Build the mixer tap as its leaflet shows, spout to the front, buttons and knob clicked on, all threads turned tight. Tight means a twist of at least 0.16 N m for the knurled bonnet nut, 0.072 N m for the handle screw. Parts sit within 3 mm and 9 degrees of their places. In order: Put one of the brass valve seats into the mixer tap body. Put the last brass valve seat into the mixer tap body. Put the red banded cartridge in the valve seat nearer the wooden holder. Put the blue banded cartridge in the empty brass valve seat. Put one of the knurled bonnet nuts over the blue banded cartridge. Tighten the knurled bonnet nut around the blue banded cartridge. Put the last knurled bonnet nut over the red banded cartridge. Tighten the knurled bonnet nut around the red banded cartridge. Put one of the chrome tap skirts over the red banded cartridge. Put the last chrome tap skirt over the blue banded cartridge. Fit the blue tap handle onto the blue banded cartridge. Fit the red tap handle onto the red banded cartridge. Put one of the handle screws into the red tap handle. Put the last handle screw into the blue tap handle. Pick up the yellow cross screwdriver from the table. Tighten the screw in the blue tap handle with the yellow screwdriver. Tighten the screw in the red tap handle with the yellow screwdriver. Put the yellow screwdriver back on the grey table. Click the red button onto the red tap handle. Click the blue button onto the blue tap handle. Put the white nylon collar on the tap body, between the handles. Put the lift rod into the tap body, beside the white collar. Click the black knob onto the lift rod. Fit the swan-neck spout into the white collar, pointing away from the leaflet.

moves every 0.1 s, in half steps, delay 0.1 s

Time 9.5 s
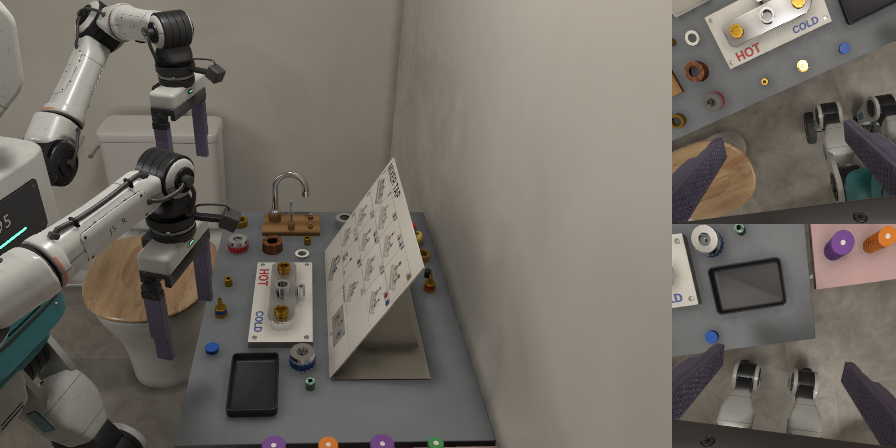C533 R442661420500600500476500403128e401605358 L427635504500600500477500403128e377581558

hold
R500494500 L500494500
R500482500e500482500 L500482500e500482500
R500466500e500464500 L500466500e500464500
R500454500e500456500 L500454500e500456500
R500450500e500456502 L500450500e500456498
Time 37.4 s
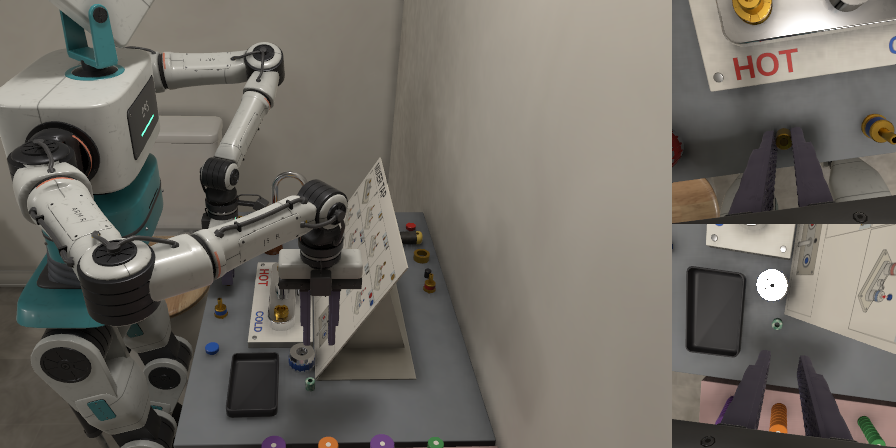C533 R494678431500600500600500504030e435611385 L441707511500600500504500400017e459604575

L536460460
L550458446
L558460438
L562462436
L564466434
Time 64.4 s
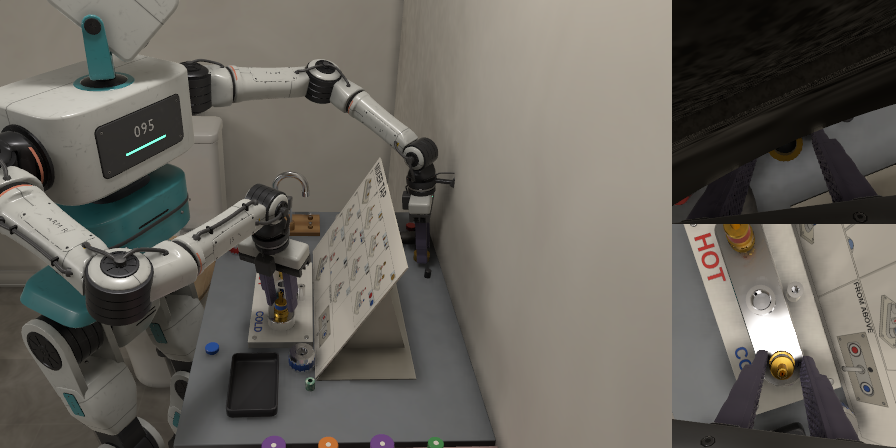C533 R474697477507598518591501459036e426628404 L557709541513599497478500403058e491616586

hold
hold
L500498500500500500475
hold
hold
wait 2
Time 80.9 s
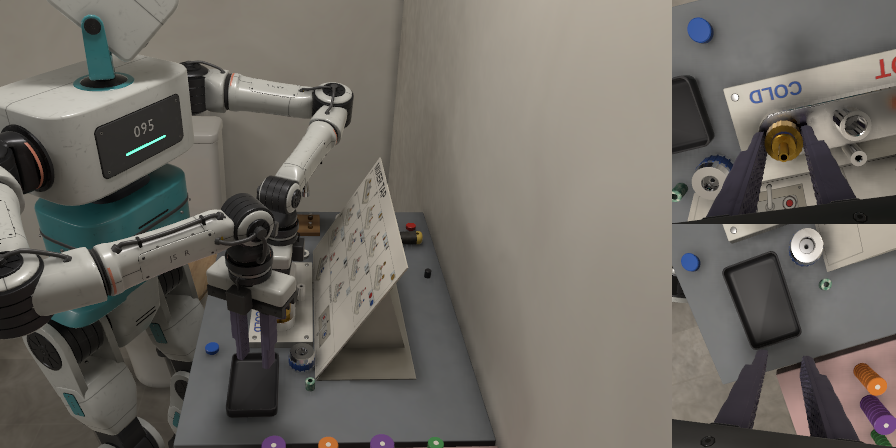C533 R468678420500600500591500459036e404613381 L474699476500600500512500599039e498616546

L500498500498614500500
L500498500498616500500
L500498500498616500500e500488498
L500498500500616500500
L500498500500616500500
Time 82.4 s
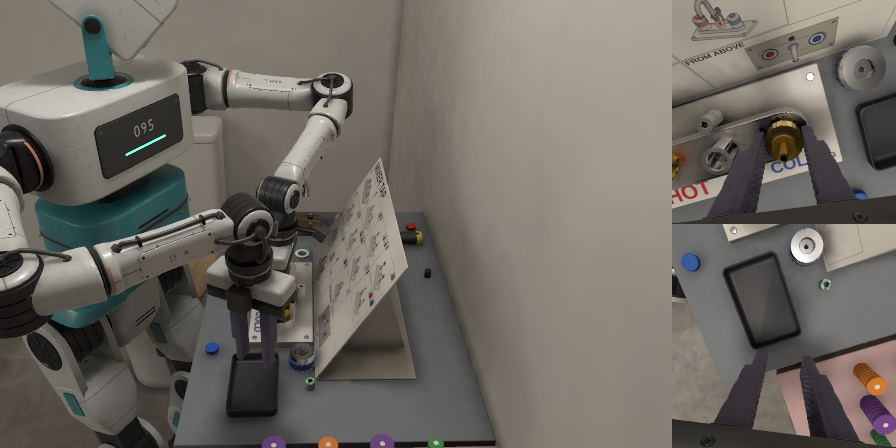C533 R468678420500600500591500459036e404613381 L474700476500600500477500403039e497610544

L502498500498614500500e500490502
L502498498498614500500
L502500498498616500500
L502500498498608500510
L502498498500566500500
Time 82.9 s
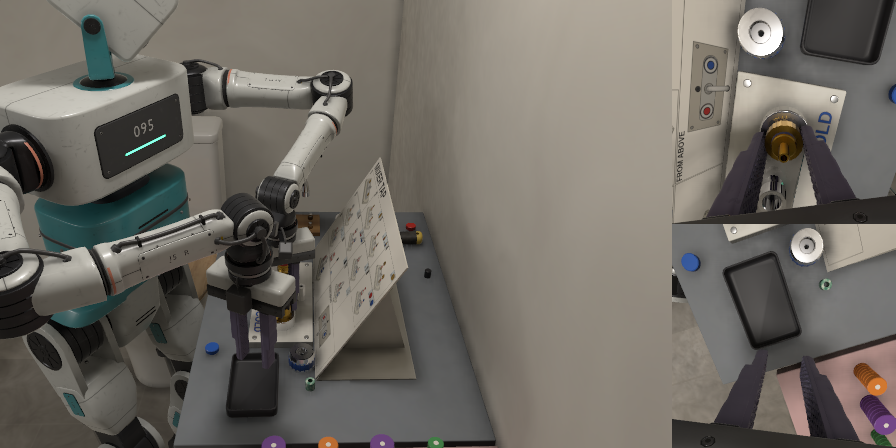C533 R468678420500600500591500459036e404613381 L474700477500600500403500475039e497609544

L500498498500524500500
hold
L500500500
hold
L500502502500492502500
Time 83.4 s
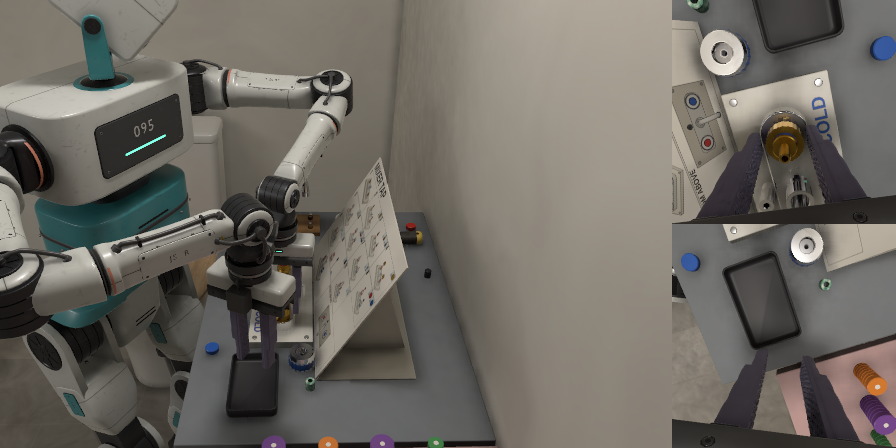C533 R468678420500600500591500459036e404613381 L474699476501600500400500505049e497609544

L498500500500452500500
L500500500500408500500e500496500
L498500500500388500500
L500500500500384500500
L500500500500384500500
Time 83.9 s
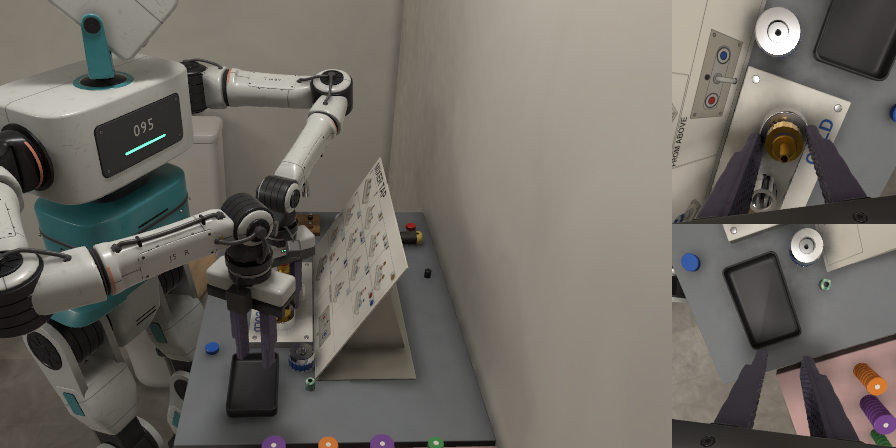C533 R468678420500600500591500459036e404613381 L474699476500600500419500441049e497609544

L500500500500384500500
L500500500500386500500
L500500500500386500500e502504500
L500500500500384500500
L500500500500384500500
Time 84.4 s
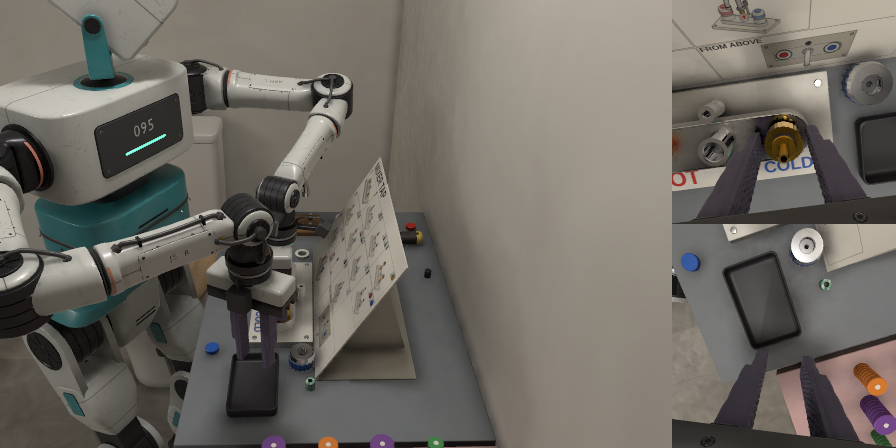C533 R468678420500600500591500459036e404613381 L474700476501600500515500401049e498611545

L500500500500386502500e500500500
L500500500500386502500
L500500500500384500500
L500500500502384500500
L498500500502386500500
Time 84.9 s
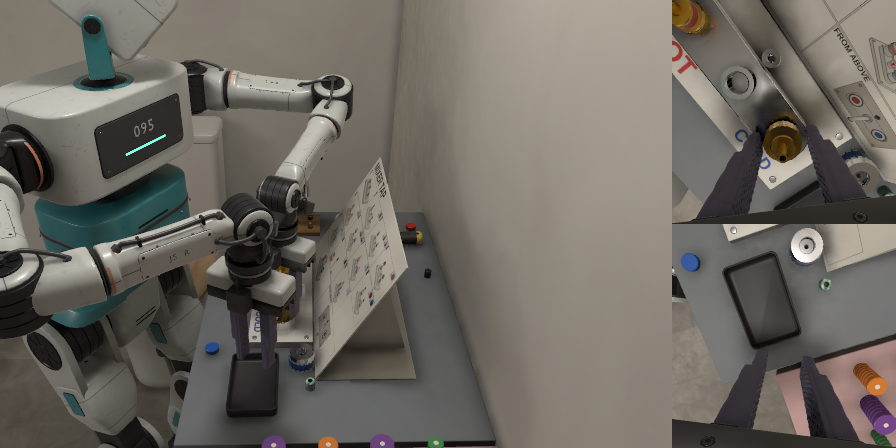C533 R468678420500600500591500459036e404613381 L474699476500600500595500467049e498612545

L500500500500386500500
L500500500500384498500
L500502502500384500500e500506504
L500500500500386500500
L500500500500386500500
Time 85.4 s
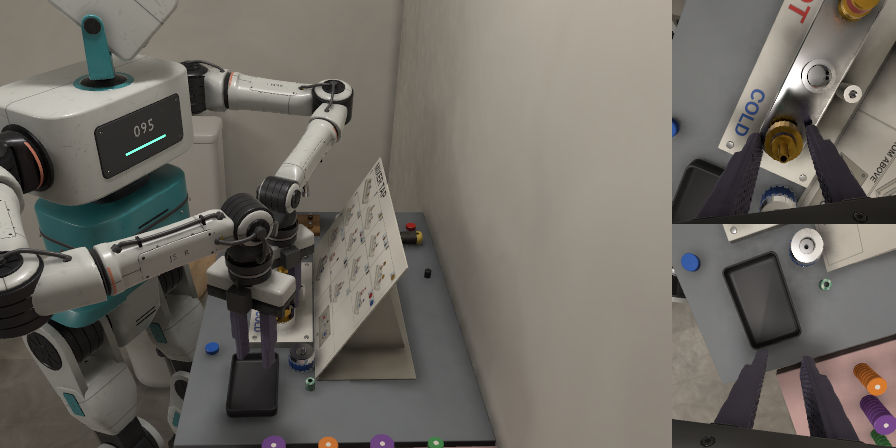C533 R468678420500600500591500459036e404613381 L474700477500600500573500568049e498614546

L500500500502384500500
L500500500502392500485e500500498
L500500500500434500500
L500500500500476500500
hold
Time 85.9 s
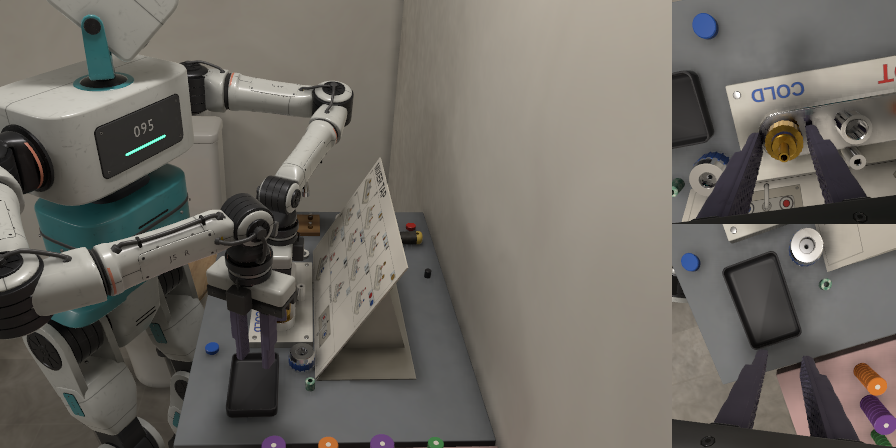C533 R468678420500600500591500459036e404613381 L474700476500600500498500600040e498615546

hold
hold
L500500500500500500493
hold
L500500500500500500504
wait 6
L500500500500548500500
L500500500500598500500
L500500500500614500500
L500500500500614500500
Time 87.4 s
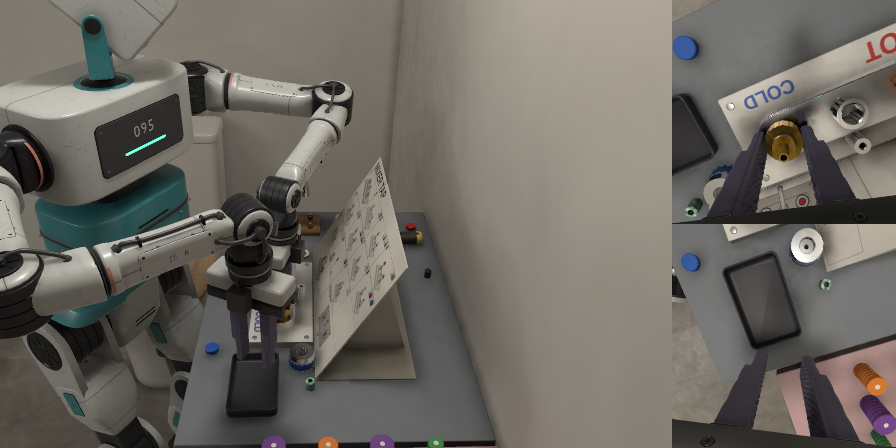C533 R468678420500600500591500459036e404613381 L474700476500600500532500595038e498615546

L500500500500616500500
L500500500498616500500e500490498
L500500500498616500500
L500500500500616500500
L500500500500616500500
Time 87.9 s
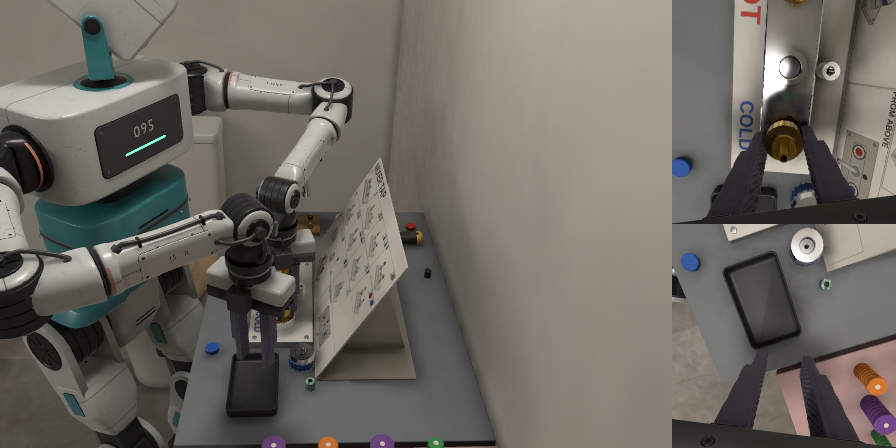C533 R468678420500600500591500459036e404613381 L474700476500600500599500515038e498613545

L502500500500614500500e500492498
L502500500500614500500
L502500500500616500500
L502500500500616502500
L502500500500614502500e502490500
